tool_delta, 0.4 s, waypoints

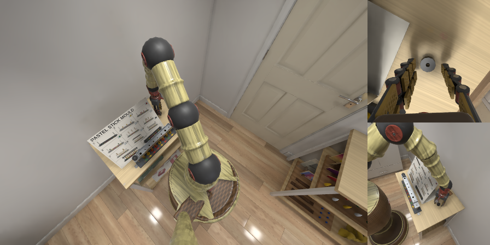R -199 901 640, 0 100 -1, 20 0 98, 48. Base. Camera 1751, 0 86 50, 100 0 0

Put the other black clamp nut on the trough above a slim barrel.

R503499501500500500500 B500500500
